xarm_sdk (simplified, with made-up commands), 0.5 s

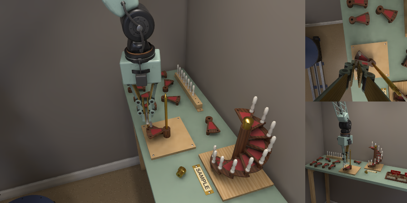R 796 -56 130, 0 0 -100, 97 -26 0, 8. Base. Camera 696 -617 652, 17 76 -63, 96 -27 -7
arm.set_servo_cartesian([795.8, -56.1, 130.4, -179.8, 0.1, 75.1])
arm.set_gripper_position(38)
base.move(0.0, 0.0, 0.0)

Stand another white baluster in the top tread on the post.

arm.set_servo_cartesian([795.6, -55.7, 123.7, -180.0, 0.2, 75.1])
arm.set_gripper_position(0)
base.move(0.1, 0.0, 0.0)
